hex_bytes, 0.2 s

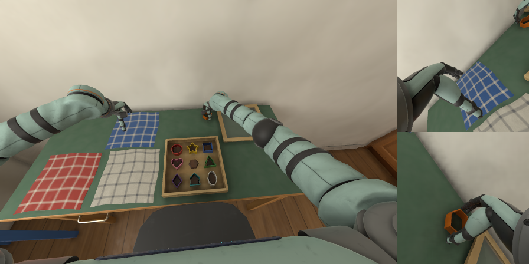R 56 599 571, 0 100 -1, -30 1 95, 67, tips 12 -1 105, 18 79 106, 3 79 106. L -291 425 372, 0 100 0, 9 0 -100, 81, tips 13 10 103, 18 -89 104, 3 -90 105. Base. Head -5 50. Camera 1423, 1 81 59, 100 -1 0

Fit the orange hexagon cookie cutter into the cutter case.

7FD80483E8008008002CE800800800800800800800800800800800800800800800000800800800800800800800800800800800800800800
